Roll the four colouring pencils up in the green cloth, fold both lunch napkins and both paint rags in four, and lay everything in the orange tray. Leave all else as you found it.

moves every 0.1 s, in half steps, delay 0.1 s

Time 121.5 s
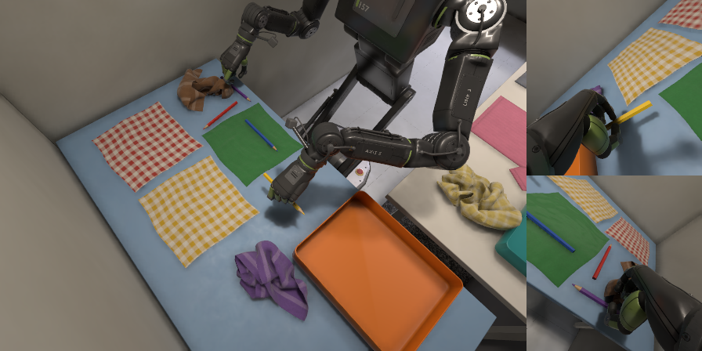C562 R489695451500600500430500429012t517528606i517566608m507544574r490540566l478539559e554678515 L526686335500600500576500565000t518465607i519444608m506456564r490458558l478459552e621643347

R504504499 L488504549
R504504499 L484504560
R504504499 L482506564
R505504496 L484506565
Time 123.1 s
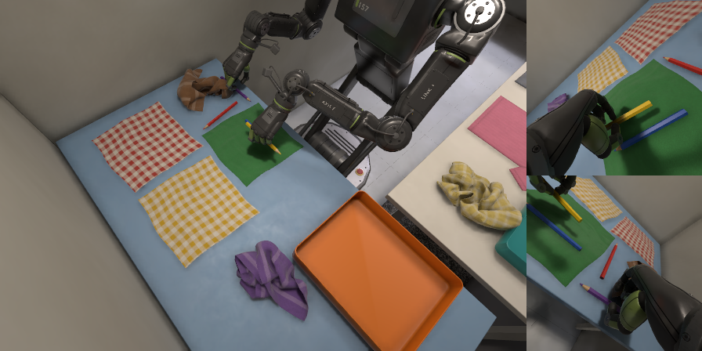C562 R491700449500600500431500428012t517528606i517566608m507544574r490540566l478539559e557679515 L511693388500600500576500566000t518465607i519444608m506456564r490458558l478459552e599655368

R504506499 L490506542
R503504497 L495506525
R505504496 L499506514
R504506499 L500508513
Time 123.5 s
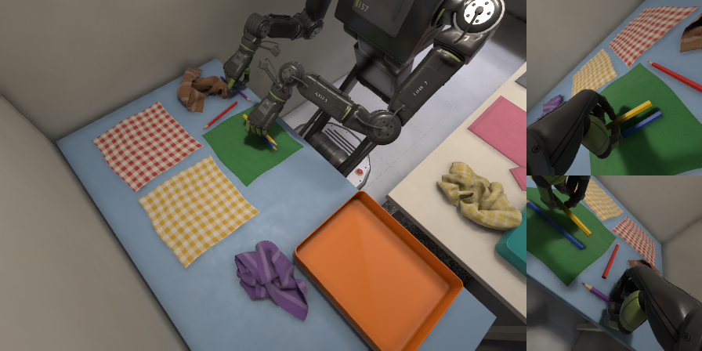C562 R491702448500600500431500428012t517528606i517566608m507544574r490540566l478539559e558679515 L509695396500600500576500566000t518465607i519444608m506456564r490458558l478459552e594657374

R503506500 L500512510
R503504500 L501514507
R504506499 L501514504
R502506499 L501514502
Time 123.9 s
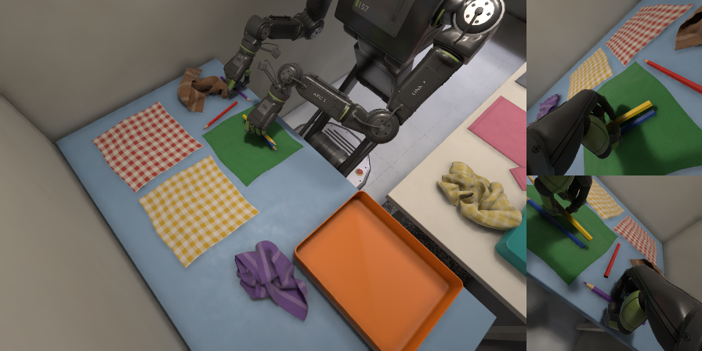C562 R492704448500600500431500428012t517528606i517566608m507544574r490540566l478539559e559679515 L508698398501600500576500565000t518465607i519444608m506456564r490458558l478459552e594658376

R502508499 L503516500
R503508500 L503516500
R503506500 L503512497
R503504500 L502506499
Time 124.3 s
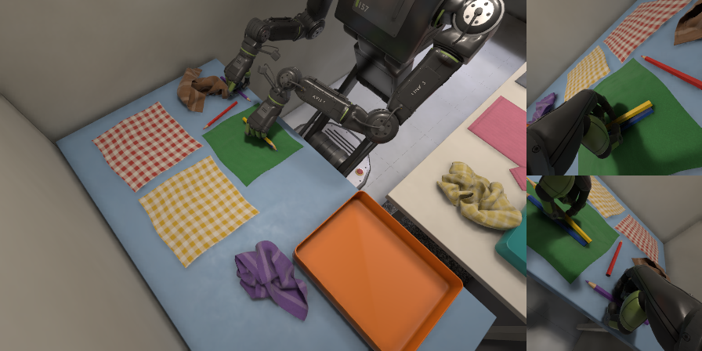C562 R492706448500600500431500428012t517528606i517566608m507544574r490540566l478539559e560679516 L508702398501600500576500565000t518465607i519444608m506456564r490458558l478459552e594659377

hold
hold
L503498500
hold
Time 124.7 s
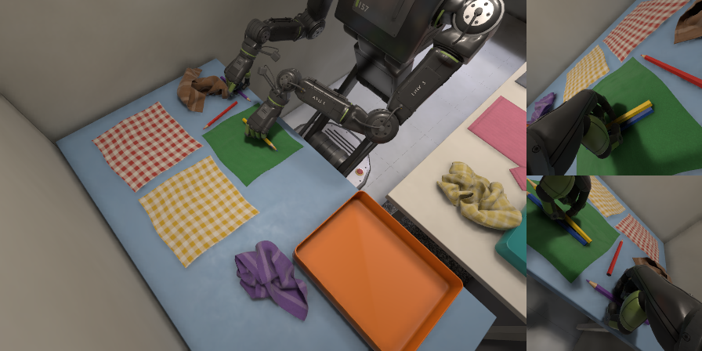C562 R492706448500600500431500428012t517528606i517566608m507544574r490540566l478539559e560679516 L508703398500600500576500565000t518465607i519444608m506456564r490458558l478459552e595660377

hold
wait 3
R503498497
hold
hold
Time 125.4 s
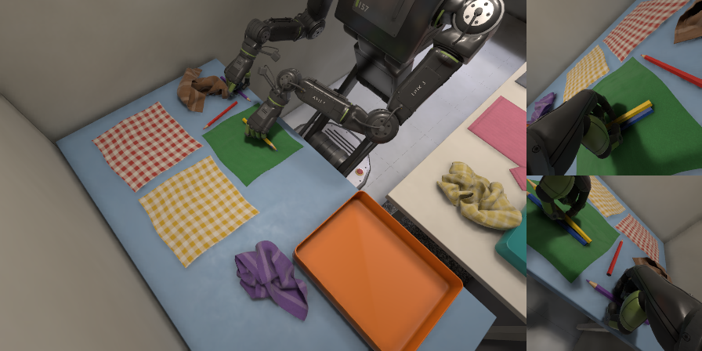C562 R492706448500600500431500428012t517528606i517566608m507544574r490540566l478539559e560679516 L508703398500600500576500565000t518465607i519444608m506456564r490458558l478459552e595660377

hold
R503500500 L500498497
R503502500 L498500494e498494494
R504504502 L498500494
R503504500 L501500494t500497499i500503498
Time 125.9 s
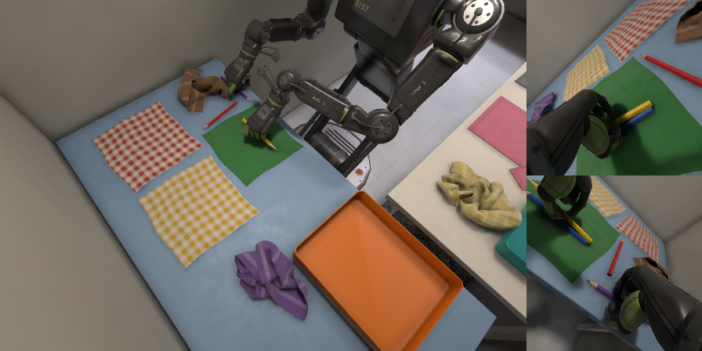C562 R492707448500600500431500428012t517528606i517566608m507544574r490540566l478539559e560679516 L508703398500600500576500565000t518465607i519444608m506456564r490458558l478459552e594659377

R503502500 Lt500499500i500501500
R503500500 Lt500501500i500499500
R503500500 Lt500504501i500497500
L503496500t500506501i500495500
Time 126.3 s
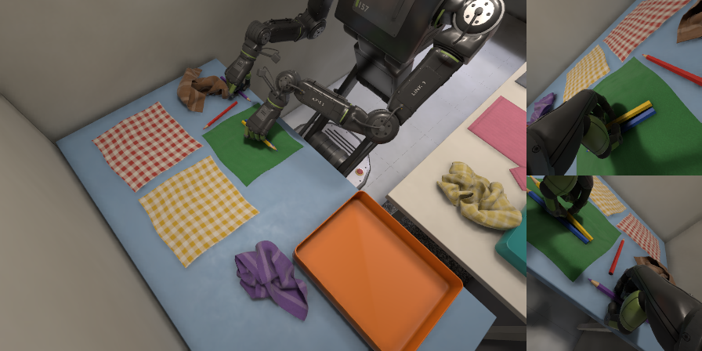C562 R492708448500600500431500428012t517528606i517566608m507544574r490540566l478539559e561679516 L507703397500600500576500565001t518466607i519444608m506456564r490458558l478459552e594659376

Lt500506500i499491500m500501504r500500503l500502502
Lt500503499m500500506r500500504l500501504
Lm500500506r500501503l500501503
Lm500500505r500500502
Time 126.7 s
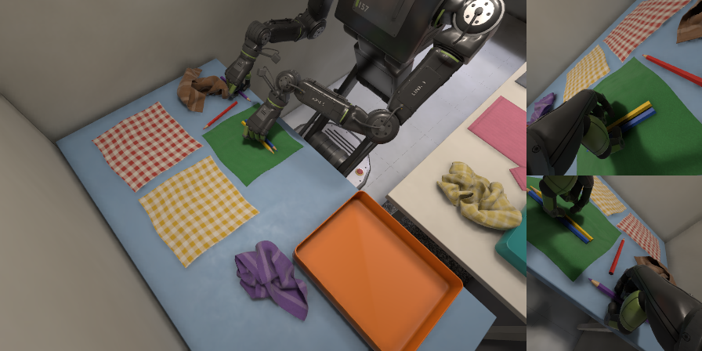C562 R492708448500600500431500428012t517528606i517566608m507544574r490540566l478539559e561679516 L508703397500600500576500565011t518472607i518435608m506456568r490458560l478460555e594659376

L502496499m500500504r500500502l501500502
R500500500 L504484499r500500503
R500502500 L509470495r500500502
R503502500 L523460487r500500502l500500502
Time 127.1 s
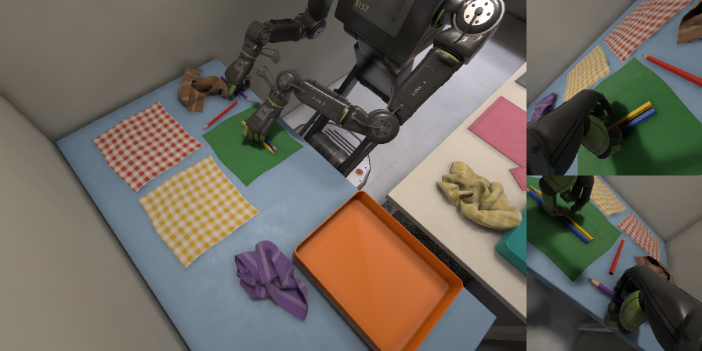C562 R492708448500600500431500428012t517528606i517566608m507544574r490540566l478539559e561679516 L508702397500600500576500565012t518472607i518434608m506456574r490459563l479460557e594658376

L533458478
R503502500 L546466470500502500500
R503502500i500499500 L554480468500504500500r500501501e547496456
Rt501500501 L557486466500506500500
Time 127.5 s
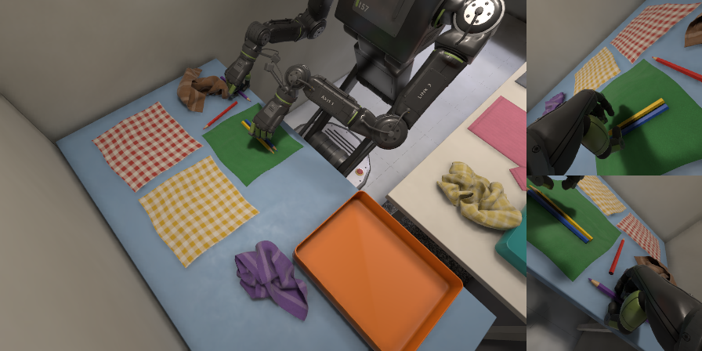C562 R492709448500600499431499428012t517528606i517566607m507544574r490540566l478539559e561679516 L514694393500600500576500565012t518472607i518434608m506456574r490459565l478461559e599658370

L557488466
Ri500500501 L557490466500504500500
L557490466500504500500
Rt501500501 L556490467500504500500
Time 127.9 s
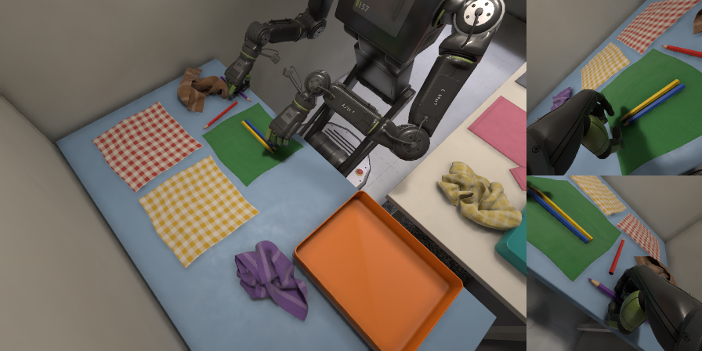C562 R492709448500600499431499428011t517528606i518565607m507544574r490540566l478539559e561679516 L527692385500600500578501562012t518472607i518434608m506456574r490460566l478460559e612657361

L556490467500504500500
L556488464500504500500e560478466
L555488466502504499500
L542490473502504499500
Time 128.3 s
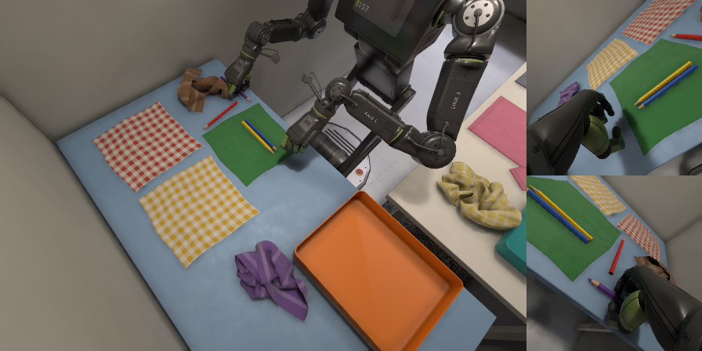C562 R492708448500600499431499428011t517528607i518565608m507544574r490540566l478539559e561679516 L539690377499600500580501560012t518472607i518434608m506456574r490460566l478460559e625654354

Rt501500500 L532494482
L516496492
hold
hold
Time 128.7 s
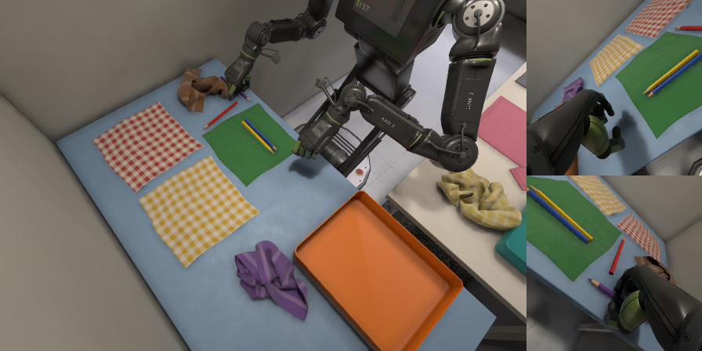C562 R492709448499600499431499428011t518529606i518565608m507544574r490540566l478539559e561679516 L546688373500600500581500558012t518472607i518434608m506456574r490460566l478460559e634651351

Ri499501500
hold
hold
Rt500499501 L498500501
Ri500501501
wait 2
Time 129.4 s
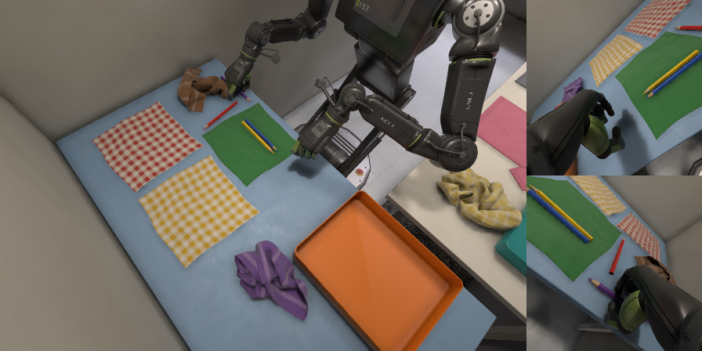C562 R492709448500600500431499428011t518529606i518566608m507544574r490540566l478539559e561679516 L546688373500600500581500558012t518472607i518434608m506456574r490460566l478460559e633651351

Rt500505500i501496500
hold
Ri500495500
Ri500495500
hold
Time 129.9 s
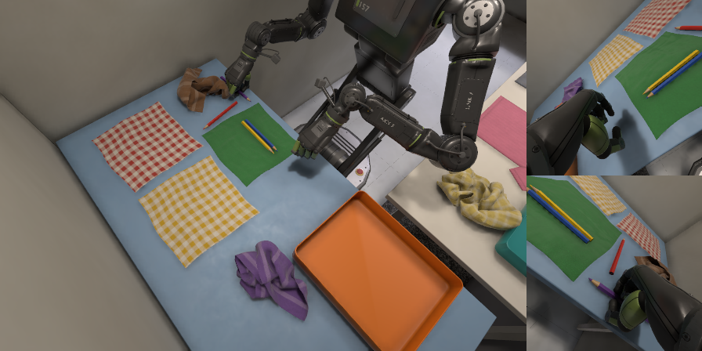C562 R492709448500600500431499428004t518533606i518561607m507544574r490540566l478539559e561679516 L546688373500600500581500558012t518472607i518434608m506456574r490460566l478460559e633651351

Rt500497500i501496500
Rt500498500i500499500
Rt500502499i500498499m500500499r500500499l501500499
Rt500505498i500497498m500500497r500500497l501501497
hold
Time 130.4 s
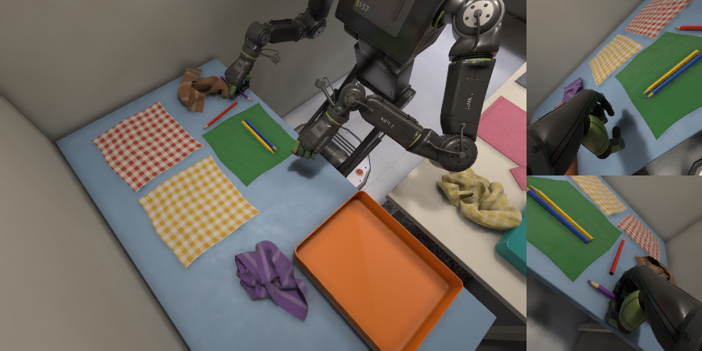C562 R492709448500600499431499428003t518532606i519558607m507544574r490540565l478539559e561679516 L546688373500600500581500558012t518472607i518434608m506456574r490460566l478460559e633651351

Ri500496499m500500497r500500497l501501497
Rt500503499m500500497r500500497
Rm500500497l500500498
Rm500500497r500500497l500500498
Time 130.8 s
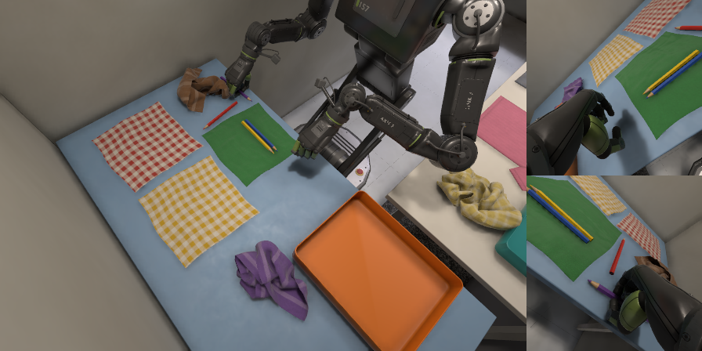C562 R492709448500600499431499428001t518534605i519557607m507544570r490540561l479540555e561679516 L546688373500600500581500558012t518472607i518434608m506456574r490460566l478460559e633651351

Rt500503499m500500497r500501498
hold
hold
R503494500
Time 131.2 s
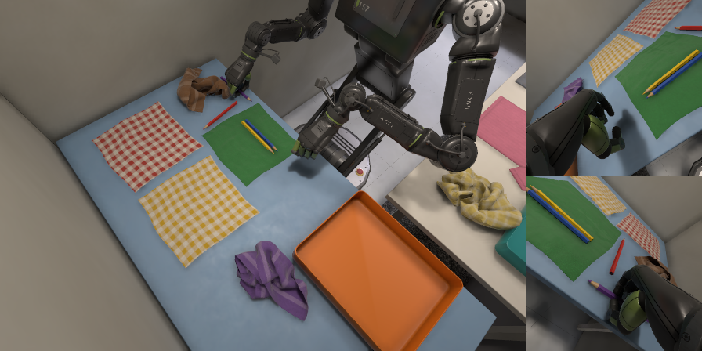C562 R492709448500600499431499428001t518535606i519557607m507544566r490541559l479540553e561679516 L546688373500600500581500558012t518472607i518434608m506456574r490460566l478460559e633651351

R503488500
R502484499
R500484500t501504499i501496499m500501499r500501499l500501499
R503484500
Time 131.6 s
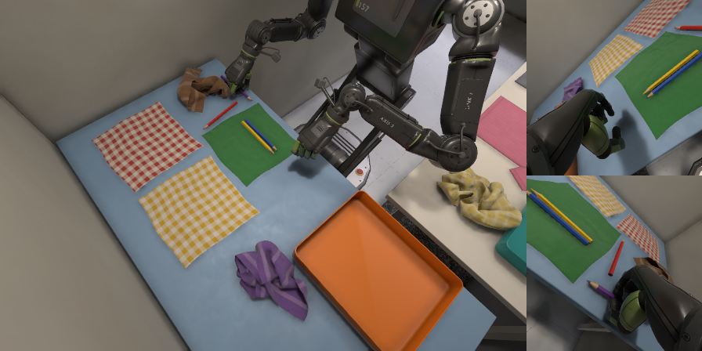C562 R492707448500600500431500428000t518535606i519557607m507544566r490541559l479540553e561679516 L546689373500600500581500558012t518472607i518434608m506456574r490460566l478460559e633651351

R503482500
R502482499t500505498i501495497m500500498r500501498l500501499
R502484499
R503484500
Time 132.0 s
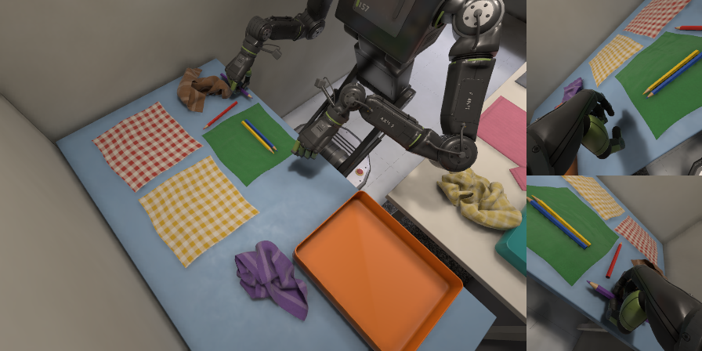C562 R493703448500600500431500428000t518535606i519556608m507545564r490542557l478542552e560679515 L546688373500600500581500558012t518472607i518434608m506456574r490460566l478460559e633651351

R501484502
R500490500
hold
hold
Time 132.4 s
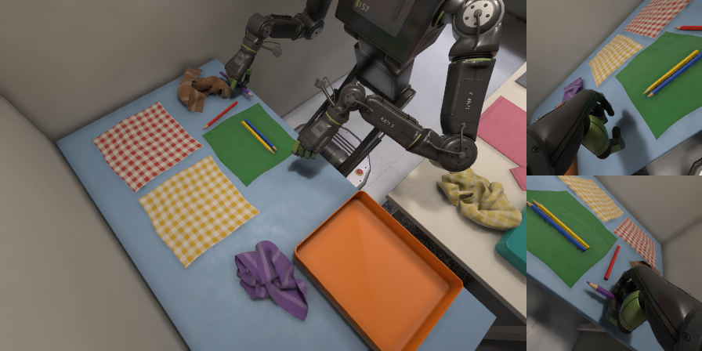C562 R493701447500600500431500428000t518535606i519556608m507544563r490543557l478542552e559679515 L546688373500600500581500558012t518472607i518434608m506456574r490460566l478460559e633651351

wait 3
R501498502
hold
hold
R506490495 L506496495
R514480486 L511496488
R523472474e482500494 L517496483
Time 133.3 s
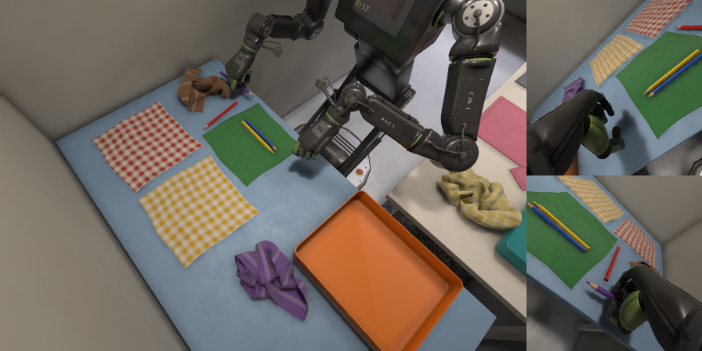C562 R493700447500600500431499428000t518535606i519556608m507544563r490543557l478542552e558679515 L546688372500600500581500558012t518472607i518434608m506456574r490460566l478460559e634651351

R529472463e477500491 L520494481
R529478456 L519494479500502500500
R528490452500502500500e489504470 L519496479
R527496447500504500500e483502476 L517496483500502500500
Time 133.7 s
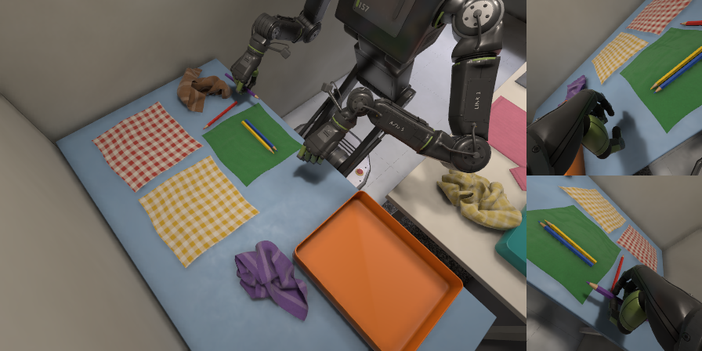C562 R499695438500600500431499428000t518535606i519556608m507544563r490543557l478542552e556680511 L550688367500600500582500558012t518472607i518434608m506456574r490460566l478460559e639649349

R527498447e475498479 L512496490
R527500447499502498500e475498476 L511496488498502501500
R525500448499502498500e474498475 L513496487
R525500448500504500500e476498471 L514496486500502500500
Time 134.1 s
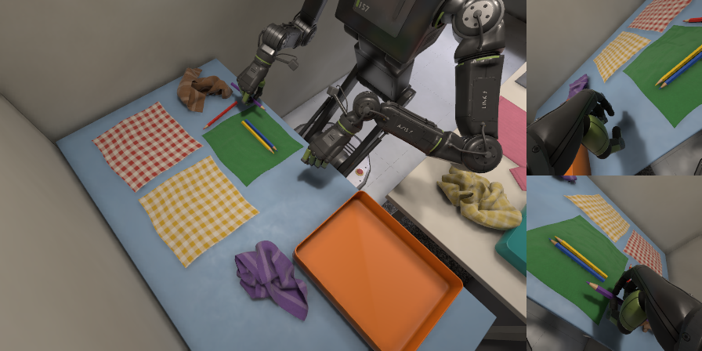C562 R505695426500600500429500430000t518535606i519556608m507544563r490543557l478542552e551680506 L553687364500600500582501557012t518472607i518434608m506456574r490460566l478460559e643646347

R525498448e475496469 L514496486
R528500449499502498500e476496468 L515496487
R526500450499502498500e476496465 L515496487500502500500
R525498448500502500500e468492464 L514496486
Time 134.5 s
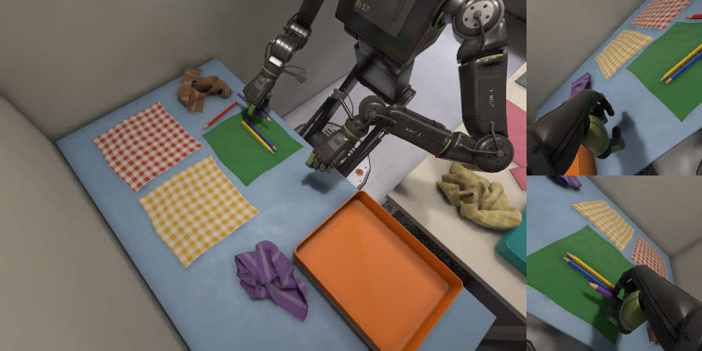C562 R510696414500600500427500431000t518535606i519556608m507544563r490543557l478542552e545679499 L556687361500600500583500556012t518472607i518434608m506456574r490460566l478460559e648643346

R525498448498504501500e461488465 L514494486500502500500
R526500450e461484465 L516494485
R524500454499504498500e464484462 L517496483500502500500
R518500465e475486469 L512496490
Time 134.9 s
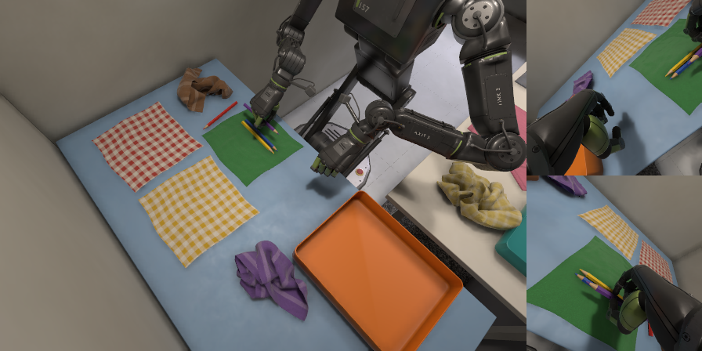C562 R516696402499600500426500433000t518535606i519556608m507544563r490543557l478542552e538677491 L559686357500600500584500555012t518472607i518434608m506456574r490460566l478460559e653640345

R511504478e485492481
R507508489e488494492
R505512493e489494496 L500498503
R502514496e489494499
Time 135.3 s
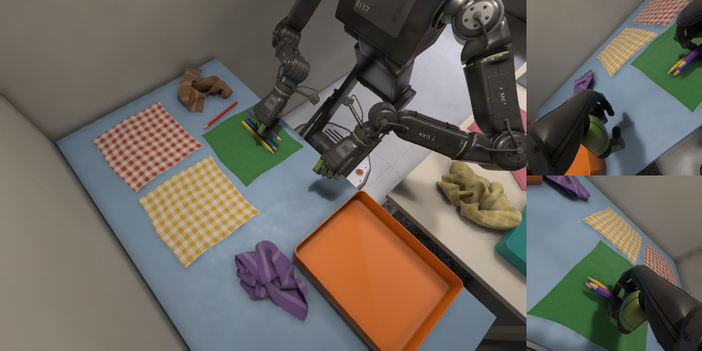C562 R518698397500600500425500434000t518535606i519556608m507544563r490543557l478542552e533674486 L560686356500600500584500554012t518472607i518434608m506456574r490460566l478460559e655639345

R502516499e490496503
R501516502e495498504
R501516502
R500514503
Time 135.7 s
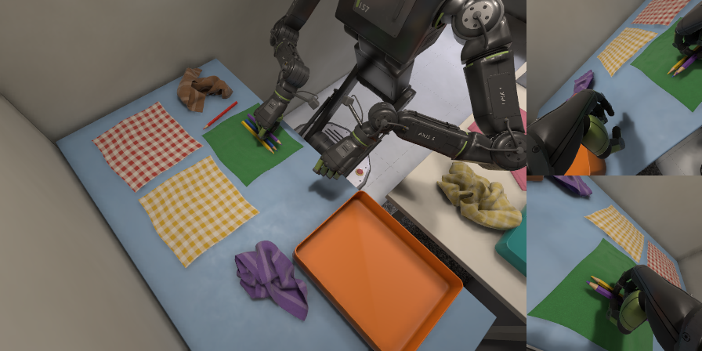C562 R518702396500600500425500434000t518535606i519556608m507544563r490543557l478542552e531674487 L560686356500600500584500554012t518472607i518434608m506456574r490460566l478460559e655638345

R500508503
R500502503
hold
hold
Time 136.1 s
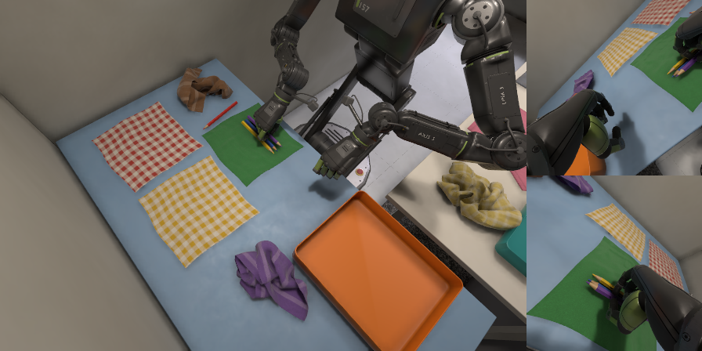C562 R518704396500600500425500434000t518535606i519556608m507544563r490543557l478542552e532674488 L560686356500600500584500554012t518472607i518434608m506456574r490460566l478460559e655638345

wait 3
R500498503
L499496506
hold
hold
R500498503
hold
R498500504500502500500
R498502504500506500500
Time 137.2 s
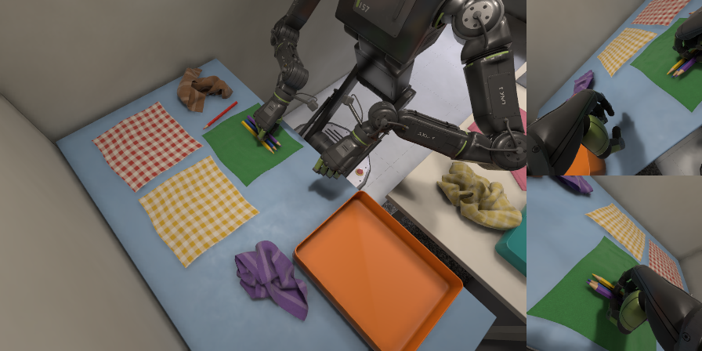C562 R518704397500600500425500434000t518535606i519556608m507544563r490543557l478542552e532674488 L560686356500600500584500554012t518472607i518434608m506456574r490460566l478460559e655639345

R498502504500506500500t502505498m500501500l500500499
R498500504500504500500t501504499i500496498 L501498502
Rt500501499i500499499m500499500l501500500
Rt499499500i500501500m500499500l500500501
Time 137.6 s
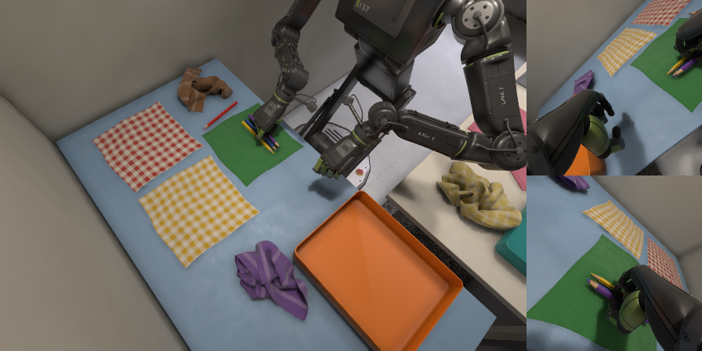C562 R518704397500600500423500437001t518535606i519556608m507545563r490543556l478542551e533674488 L560686356500600500584500554012t518472607i518434608m506456574r490460566l478460559e655639345

Rt499497500i500503500
Rt500495500i500505500
Rt500495501i499507500m500499505r500499502l501498503
Rt500498500i499505500m500498507r500498506l500499503
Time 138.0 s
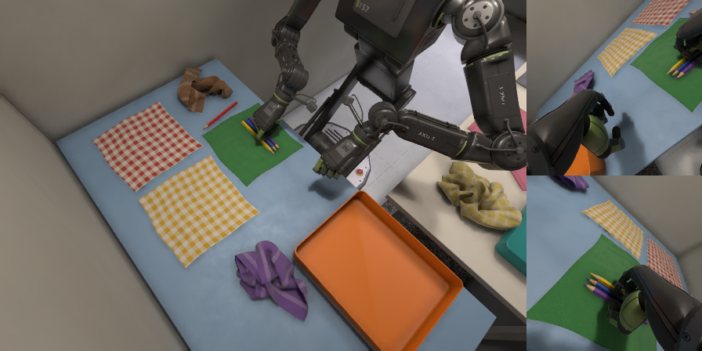C562 R517704397500600500422500437005t517532606i519559608m507544563r490543556l478542552e533674488 L560686356500600500584500554012t518472607i518434608m506456574r490460566l478460559e655638345

Rm500500508r500500505l501498505
Rm499501506r500499503l500500503
Rr500500502l500500503
R501496502m500500502r500500502l500500502
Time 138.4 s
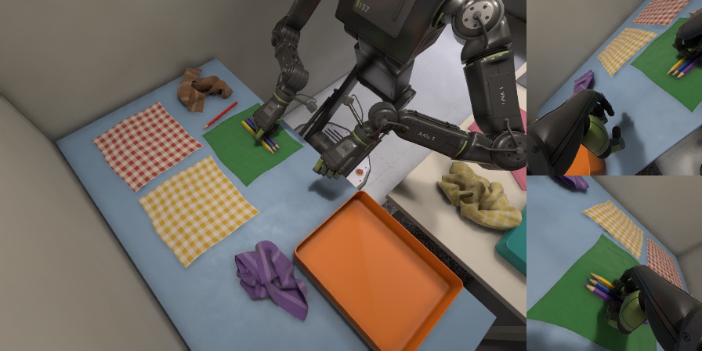C562 R517704397500600500423500437009t517530606i518564608m506543572r490541562l478540557e533674488 L560686356500600500584500554012t518472607i518434608m506456574r490460566l478460559e655638345

Rr500500502
Rm500500501r500500502
R500498503l501500501
Rr500499502
Rl501499501
R498492504500502500500
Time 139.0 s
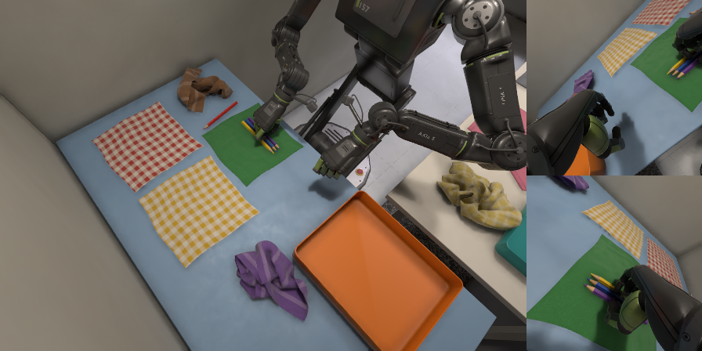C562 R518704397500600500423500437009t517530606i518564608m506543574r490541565l479540559e533674487 L560686356500600500584500554012t518472607i518434608m506456574r490460566l478460559e655638345

R497484505500504500500
R495474504500506500500
R491468505500506500500
R485470510500506500500
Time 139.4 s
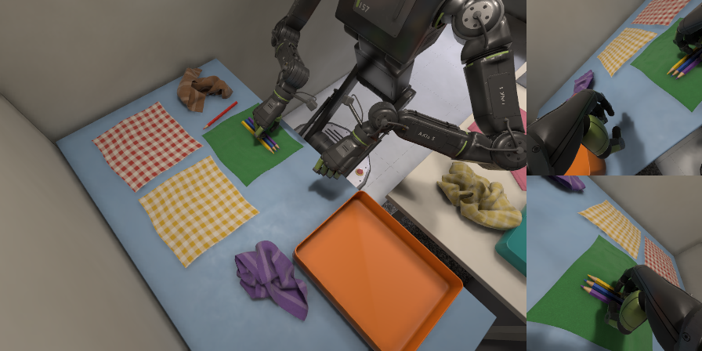C562 R517701397500600500421500439009t517530606i518564608m506543574r490540566l479539560e532674486 L560686356500600500584500554012t518472607i518434608m506456574r490460566l478460559e655638345

R480476514500506500500
R480486514498514501500
R483494514497522500500
R483498514497528500500
